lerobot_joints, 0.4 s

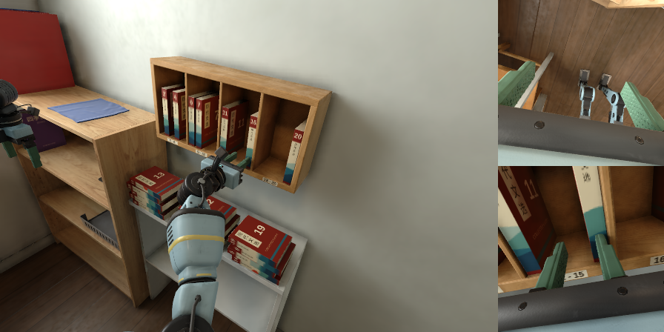R joints 94 56 -48 98 7 -46 63, 727 -411 321, 99 -15 0, -15 -99 -1, 37. L joints 133 48 -83 103 101 -103 56, 504 249 222, 0 0 -100, 0 -100 0, 110. Torso joints 333. Base. Camera 129 -628 685, 82 25 -52, 36 -92 12
{"right_j1.pos": 93.6, "right_j2.pos": 56.5, "right_j3.pos": -47.7, "right_j4.pos": 98.4, "right_j5.pos": 6.6, "right_j6.pos": -46.3, "right_j7.pos": 62.8, "right_grip.pos": 33, "left_j1.pos": 133.2, "left_j2.pos": 48.2, "left_j3.pos": -83.0, "left_j4.pos": 102.9, "left_j5.pos": 100.8, "left_j6.pos": -103.1, "left_j7.pos": 56.4, "left_grip.pos": 100, "t1.pos": 332.6, "forward.pos": 0.0, "left.pos": 0.0, "turn_left.pos": 0.0}

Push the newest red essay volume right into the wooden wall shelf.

{"right_j1.pos": 91.2, "right_j2.pos": 59.9, "right_j3.pos": -47.3, "right_j4.pos": 106.6, "right_j5.pos": 5.3, "right_j6.pos": -50.3, "right_j7.pos": 62.5, "right_grip.pos": 33, "left_j1.pos": 133.1, "left_j2.pos": 48.3, "left_j3.pos": -83.0, "left_j4.pos": 102.9, "left_j5.pos": 100.8, "left_j6.pos": -103.1, "left_j7.pos": 56.3, "left_grip.pos": 100, "t1.pos": 332.6, "forward.pos": 0.1, "left.pos": -0.1, "turn_left.pos": 0.0}
